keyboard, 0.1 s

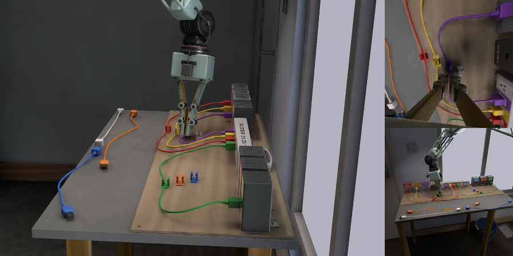R -4 491 1749, -7 98 -20, 94 0 -34, 3. Base. Camera 1330, 1 27 96, 100 -3 0

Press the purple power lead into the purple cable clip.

> f1 x3
